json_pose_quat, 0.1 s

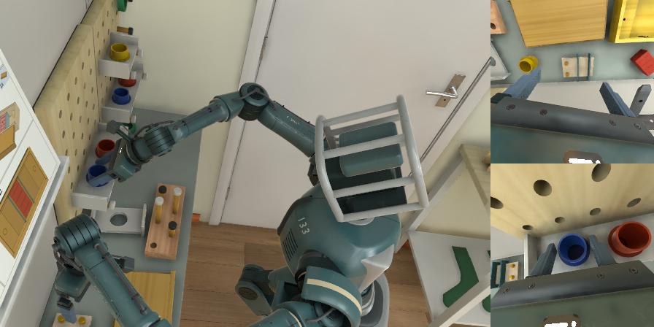R 655 24 235, 70 20 -69, 27 -96 0, 61. L 511 328 243, 0 0 -100, 0 100 0, 110. Base. Camera 228 693 1133, 6 -69 -72, -94 -28 18
{"right": {"position": [0.655, 0.024, 0.235], "rotation": [0.053, -0.910, -0.128, -0.390], "gripper": 0.061}, "left": {"position": [0.511, 0.328, 0.243], "rotation": [0.000, 0.000, -1.000, 0.000], "gripper": 0.110}, "base": [0.000, 0.000, 0.000]}

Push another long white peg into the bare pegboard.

{"right": {"position": [0.654, 0.023, 0.236], "rotation": [0.053, -0.911, -0.128, -0.389]}}
